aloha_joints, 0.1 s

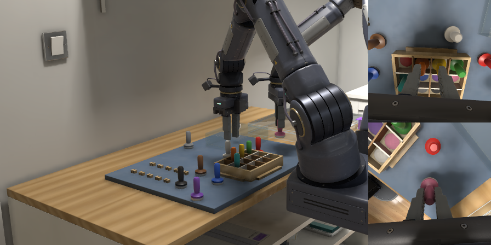R joints 16 32 32 114 -47 54 -5, 408 -162 121, 0 0 -100, 78 -62 0, 16. L joints -33 46 -10 94 -14 50 35, 462 19 116, 0 0 -100, 0 -100 0, 28. Torso joints 525. Base. Camera -535 1257 575, 67 -70 -25, -73 -69 -4
[-0.575, 0.808, -0.183, 1.641, -0.242, 0.865, 0.607, 0.25, 0.272, 0.565, 0.565, 1.985, -0.820, 0.943, -0.081, 0.14, 0.525, 0.000, 0.000, 0.000]

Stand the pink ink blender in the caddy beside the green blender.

[-0.478, 0.812, -0.187, 1.584, -0.250, 0.888, 0.510, 0.25, 0.159, 0.590, 0.592, 1.948, -0.789, 1.003, 0.014, 0.09, 0.525, 0.000, 0.000, 0.000]
